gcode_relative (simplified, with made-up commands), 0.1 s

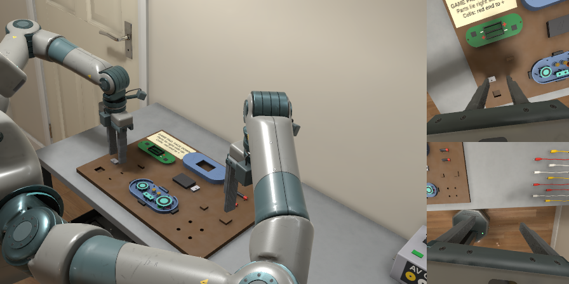R 442 -366 278, 0 0 -100, 0 -100 0, 128. L 467 287 56, 0 -1 -100, 4 -100 1, 50. Base. Camera -91 -901 945, 52 66 -54, 81 -58 6

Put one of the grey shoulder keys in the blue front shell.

T2 G91 G1 X-0.1 Y2.9 Z-1.1 A-0.5 B0.0 C0.7 S49.8
